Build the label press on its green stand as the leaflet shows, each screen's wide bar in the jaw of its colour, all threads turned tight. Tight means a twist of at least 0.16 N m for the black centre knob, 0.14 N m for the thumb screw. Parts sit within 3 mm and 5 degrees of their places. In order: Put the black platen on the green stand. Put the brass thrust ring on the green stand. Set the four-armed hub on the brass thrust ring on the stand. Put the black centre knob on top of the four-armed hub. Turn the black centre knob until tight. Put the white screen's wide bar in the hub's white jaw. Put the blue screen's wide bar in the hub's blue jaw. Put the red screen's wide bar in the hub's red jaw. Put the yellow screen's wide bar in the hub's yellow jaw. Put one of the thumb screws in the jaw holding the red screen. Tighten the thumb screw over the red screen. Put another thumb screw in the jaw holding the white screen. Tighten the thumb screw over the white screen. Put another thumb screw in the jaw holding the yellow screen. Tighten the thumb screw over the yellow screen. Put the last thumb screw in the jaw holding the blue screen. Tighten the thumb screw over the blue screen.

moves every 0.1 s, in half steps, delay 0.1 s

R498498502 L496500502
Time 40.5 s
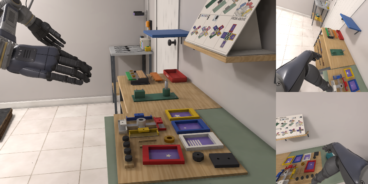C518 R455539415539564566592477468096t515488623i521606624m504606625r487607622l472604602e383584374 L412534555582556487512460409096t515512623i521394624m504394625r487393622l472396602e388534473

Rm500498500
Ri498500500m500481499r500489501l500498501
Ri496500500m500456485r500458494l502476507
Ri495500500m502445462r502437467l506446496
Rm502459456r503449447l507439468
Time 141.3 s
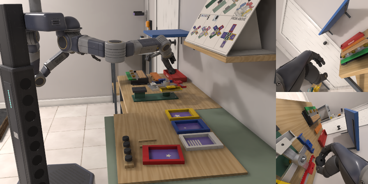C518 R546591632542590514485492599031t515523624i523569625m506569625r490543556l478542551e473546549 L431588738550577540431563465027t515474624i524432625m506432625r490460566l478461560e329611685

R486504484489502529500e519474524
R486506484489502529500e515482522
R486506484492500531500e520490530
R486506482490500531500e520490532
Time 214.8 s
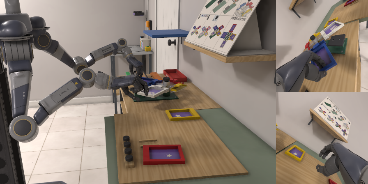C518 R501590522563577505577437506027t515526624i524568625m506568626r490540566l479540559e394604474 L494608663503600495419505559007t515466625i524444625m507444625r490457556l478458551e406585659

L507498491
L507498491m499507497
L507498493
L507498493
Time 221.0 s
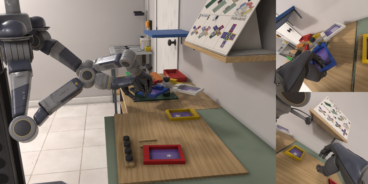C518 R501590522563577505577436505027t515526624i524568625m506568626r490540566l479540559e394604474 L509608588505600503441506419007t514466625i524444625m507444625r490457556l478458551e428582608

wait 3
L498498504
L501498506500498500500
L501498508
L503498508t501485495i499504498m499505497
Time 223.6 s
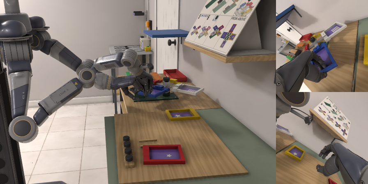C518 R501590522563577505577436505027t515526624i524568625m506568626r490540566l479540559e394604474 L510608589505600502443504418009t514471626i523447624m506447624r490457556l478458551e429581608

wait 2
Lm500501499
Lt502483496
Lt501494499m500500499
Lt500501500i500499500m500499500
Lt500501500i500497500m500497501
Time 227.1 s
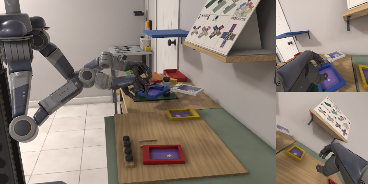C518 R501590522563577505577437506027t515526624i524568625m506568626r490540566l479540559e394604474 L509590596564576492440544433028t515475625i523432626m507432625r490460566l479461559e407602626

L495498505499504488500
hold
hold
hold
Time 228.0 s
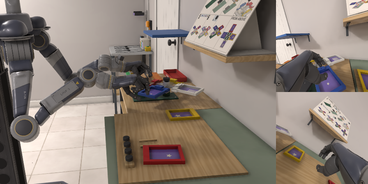C518 R506589521564577505577436505027t515526624i524568625m506568626r490540566l479540559e402604472 L513589595568572490441547434028t515475625i523432626m507432625r490460566l479461559e412604625

L508504497 B542484498
B534487498
B521491499
hold
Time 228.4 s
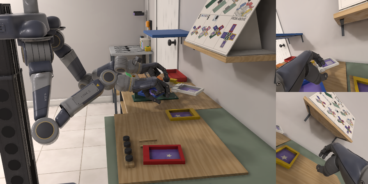C518 R526591515563578505578437505027t515526624i524568625m506568626r490540566l479540559e417604468 L534591590567573490440546435028t515475625i523432626m507432625r490460566l479461559e428604621

hold
hold
hold
hold
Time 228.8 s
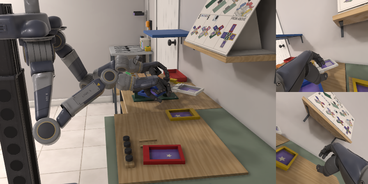C518 R523589516564577505577436505027t515526624i524568625m506568626r490540566l479540559e417604468 L531589590568573490441547435028t515475625i523432626m507432625r490460566l479461559e428604621

hold
hold
hold
hold
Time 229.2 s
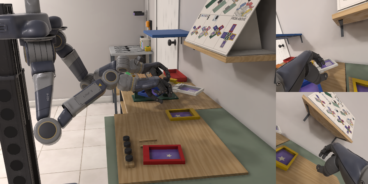C518 R525590515563577505577437505027t515526624i524568625m506568626r490540566l479540559e417604468 L533590590568573490440547435028t515475625i523432626m507432625r490460566l479461559e428604621

hold
R500502496502504502500
R497504488502508504500
R495506478505514505500
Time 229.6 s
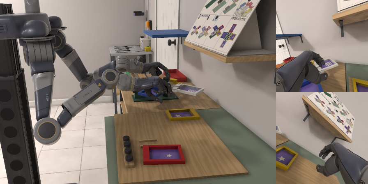C518 R525590515563578504578437503027t515526624i524568625m506568626r490540566l479540559e417604469 L533590590568573490440547435028t515475625i523432626m507432625r490460566l479461559e428604621

R494508470507522507500
R493512463509528509500
R495512456511530511500
R495514456512532513500
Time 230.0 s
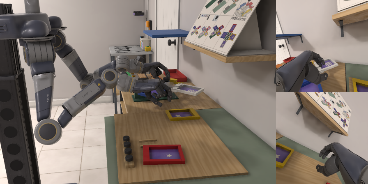C518 R524593507558581499580442486027t515526624i524568625m506568626r490540566l479540559e416607474 L533590590568573490440547435028t515475625i523432626m507432625r490460566l479461559e428604621

R495514456512532513500e521498506
R494514454512532513500e522496499
R494514452510532513500e524494499
R494514454510532513500e524492499
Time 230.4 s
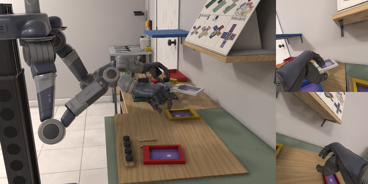C518 R523597497549587494579453461027t515526624i524568625m506568626r490540566l479540559e420607475 L533590590568573490440547435028t515475625i523432626m507432625r490460566l479461559e428604621

R495514456512532513500e526492497
R495514456512532513500e528490495
R495514456509532511500e528490495
R495514456509530511500
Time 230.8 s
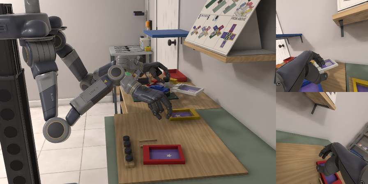C518 R522600487538592491571464440027t515526624i524568625m506568626r490540566l479540559e425605474 L533590590568573490440547435028t515475625i523432626m507432625r490460566l479461559e428604621

R495514456510530513500
R495514456512530513500
R495514456511530511500
R494514454510532513500
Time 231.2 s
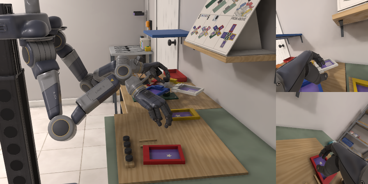C518 R520604477528596491558476422027t515526624i524568625m506568626r490540566l479540559e430603474 L533590590568573490440547435028t515475625i523432626m507432625r490460566l479461559e428604621

R496514452510532513500
R496514454512532513500
R494514452512532513500e527480489
R494514452511532511500e527478487
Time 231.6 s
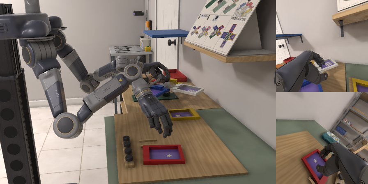C518 R519608467516598494539488409027t515526624i524568625m506568626r490540566l479540559e436599472 L533590590568573490440547435028t515475625i523432626m507432625r490460566l479461559e428604621

R494514452509532511500
R494514454510532513500
R494514454512530513500
R495514458511528511500
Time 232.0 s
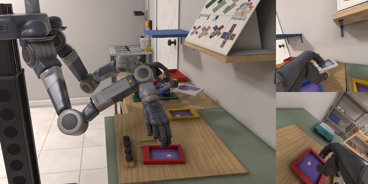C518 R518611456506600499516498401027t515526624i524568625m506568626r490540566l479540559e442595470 L533590590568573490440547435028t515475625i523432626m507432625r490460566l479461559e428604621

R494512465509524509500
R495506474505518505500
R498502484502510504500
R497500494500504502500
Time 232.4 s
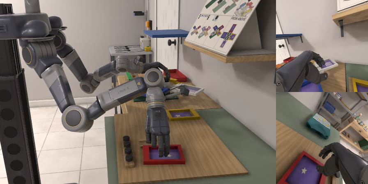C518 R517614449501600505500505400027t515526624i524568625m506568626r490540566l479540559e445592470 L533590590568573490440547435028t515475625i523432626m507432625r490460566l479461559e428604621

hold
hold
R498498502500500500500
hold
R498504502
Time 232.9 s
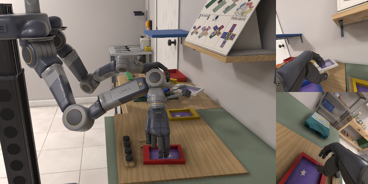C518 R517614449500600505499505400027t515526624i524568625m506568626r490540566l479540559e445592470 L533590590568573490440547435028t515475625i523432626m507432625r490460566l479461559e428604621

R498512502
R498522502
R500530502
R500530502
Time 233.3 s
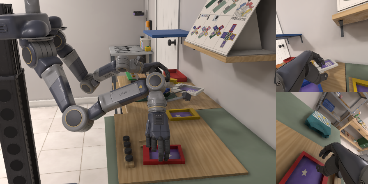C518 R518619449500600505499505400027t515526624i524568625m506568626r490540566l479540559e444594471 L533590590568573490440547435028t515475625i523432626m507432625r490460566l479461559e428604621

R498526502t500504500i500496500m500495500
R496518502t500505500i500495500m500494500
R498508500t500505500i500495500m500494500
Rt500505500i500495500m500494500
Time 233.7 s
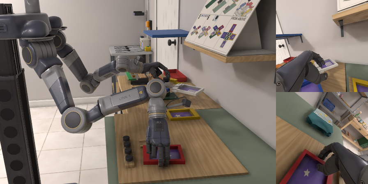C518 R518623449500600505499505400018t515530625i524564626m506563626r490540566l479540559e443595472 L533590590568573490440547435028t515475625i523432626m507432625r490460566l479461559e428604621

Rt500505500i500495500m500494500
Rt500505500i500494500m500494500
Rt500505500i500494500m500494500
Rt500500499i500494499m500499499
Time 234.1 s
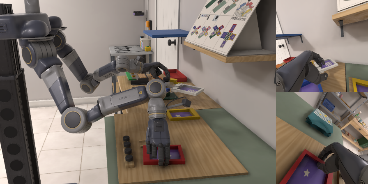C518 R518623449500600505499505400009t515533625i524558626m506557626r490540566l479540559e443595472 L533590590568573490440547435028t515475625i523432626m507432625r490460566l479461559e428604621

Rt500503499i500498499m500498499
Rt500509497i499497499m500496498r500500499
R497498504t501515496i499496499m500494498r500500497l500500498 L500502496500502502500
R497494504t501517495i498493498m500492497 L499506488503506506500
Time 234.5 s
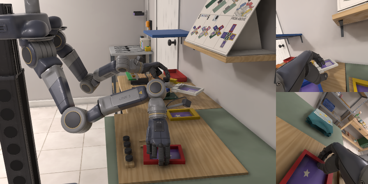C518 R518623449500600505499505400008t515534625i524557626m506557626r490540565l479540559e443595472 L533590589567573490440546435028t515475625i523432626m507432625r490460566l479461559e428604621

R498484502502500500500r500500497l501500497 L499512476507510511500
R498470502t501515495r500500497 L500516466510512515500
R498454504m499492496l501501498e512482486 L501522458511516521500
R499446506500498500500i499493497r500500497l500501498 L502526451511520525500
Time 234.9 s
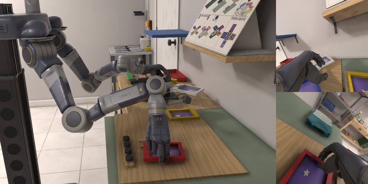C518 R518617450500600506499506400007t515535625i524557626m506557626r490540561l479540556e444593470 L533595582557581489429543444028t515475625i523432626m507432625r490460566l479461559e432601620

R503444508500492500500 L504526451511520525500
R508446513502484502500r500501497l500500498 L502528451513520523500
R512452519502476502500 L502528451513520523500
R517458524502472502500r500501498l500501498 L502526451511520525500
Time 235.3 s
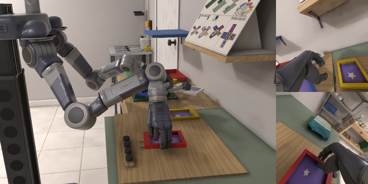C518 R520606452499600506511507401007t515534625i524557625m506556626r490541558l478540553e448589468 L533601571540591490415533460028t515475625i523432626m507432625r490460566l479461559e439596616

R519462526502468500500 L502526449511520525500
R520462528502466500500 L502528449513520523500
R520464528502466502500r500501499l500501499 L502528447513520523500e535462472
R520462528502466500500 L504528449511520523500
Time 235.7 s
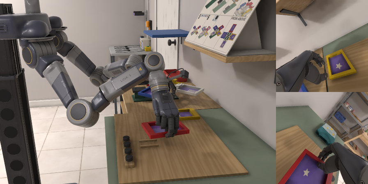C518 R524599458496600507534508406007t515534625i524557625m506556626r490541557l478542552e451586467 L534608559521598495405519476028t515475625i523432626m507432625r490460566l479461559e446590611

R520462528504466500500 L503526455511518521500
R520464528504466502500r500501499 L501522462508516519500
R517468524502470502500e513478492 L501512472506510513500
R515474520502474500500e511480493 L500508484503506508500
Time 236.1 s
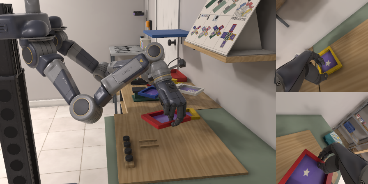C518 R529591463493599508556510418007t515534625i524557625m506556626r490542556l478542551e454581466 L534613551507600500401506488028t515475625i523432626m507432625r490460566l479461559e451583604

R508480515502482500500 L497502494
R505486509500488500500 L498500500500502500500
R501492506 L498498502
hold
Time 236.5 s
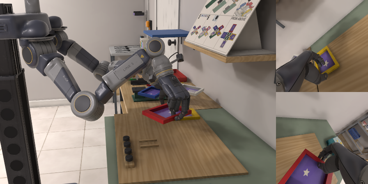C518 R531589465492599507564511424007t515534625i524557625m506556626r490543556l478542551e455579466 L534614550505600500401505490028t515475625i523432626m507432625r490460566l479461559e452582603

hold
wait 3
R498496504
L496498500
hold
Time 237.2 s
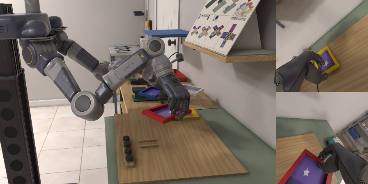C518 R531589466492599508564511424007t515534625i524557625m506556626r490543556l478542551e455579466 L534614550505600500401505489028t515475625i523432626m507432625r490460566l479461559e452582603

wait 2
L498504502
R496498502 L500512502
L500524502
L500532502502500500500
